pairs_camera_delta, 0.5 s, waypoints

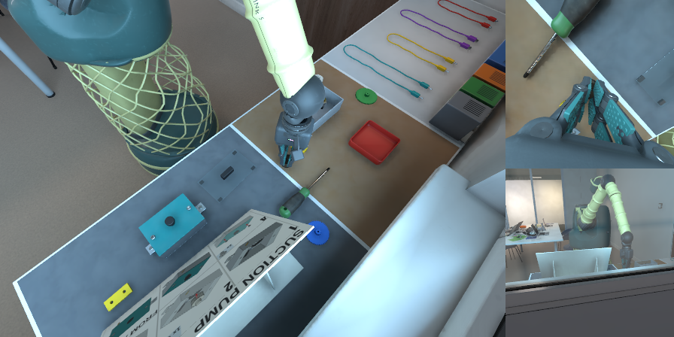R 98 -35 696, 1 46 89, -96 -25 13, 8. Camera 645, -1 -46 -89

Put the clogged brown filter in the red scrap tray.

position x=+3 y=-27 z=-49 rotation rx=+0.0 ry=+0.0 rz=+0.0 grip=-8
